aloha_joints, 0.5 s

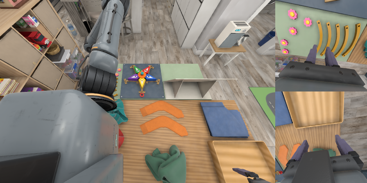R joints 41 -12 9 79 -36 -115 34, 626 -158 220, 14 2 -99, -2 -100 -2, 94. L joints 143 64 82 115 44 3 -98, -90 602 121, 0 0 -100, -9 -100 0, 30. Torso joints 548. Base. Head 86 63. Camera 163 63 781, 3 45 -89, 100 -7 0
[2.501, 1.116, 1.435, 2.013, 0.764, 0.046, -1.702, 0.32, 0.713, -0.217, 0.150, 1.377, -0.626, -2.002, 0.592, 1.00, 0.548, 0.000, 0.000, 0.000, 1.500, 1.099]

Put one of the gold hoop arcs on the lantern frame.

[2.501, 1.115, 1.437, 2.013, 0.761, 0.046, -1.701, 0.32, 0.712, -0.218, 0.152, 1.379, -0.626, -2.003, 0.590, 1.00, 0.548, -0.008, -0.002, 0.015, 1.499, 1.099]
